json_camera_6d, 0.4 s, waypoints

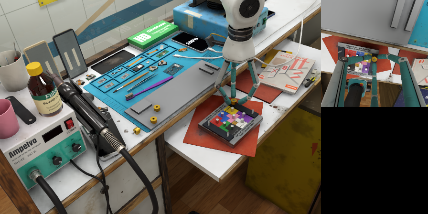R 215 -24 896, 9 75 65, 89 -35 28, 23, tips 0 -18 199, 16 9 199, -16 9 200. Base. Camera 1339, -8 -75 -65
{"arm": {"position": [0.215, -0.024, 0.896], "rotation": [-0.439, -0.558, 0.704, 0.894, -0.348, 0.282], "gripper": 0.023, "thumb": [0.000, -0.018, 0.199], "index": [0.016, 0.009, 0.199], "middle": [-0.016, 0.009, 0.200]}, "base": [0.000, 0.000, 0.000]}

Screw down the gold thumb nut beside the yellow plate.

{"arm": {"position": [0.214, -0.024, 0.897], "rotation": [-0.996, 0.046, 0.078, 0.029, -0.654, 0.756], "gripper": 0.023, "thumb": [0.000, -0.017, 0.200], "index": [0.016, 0.009, 0.199], "middle": [-0.016, 0.009, 0.200]}, "base": [0.000, 0.000, 0.000]}
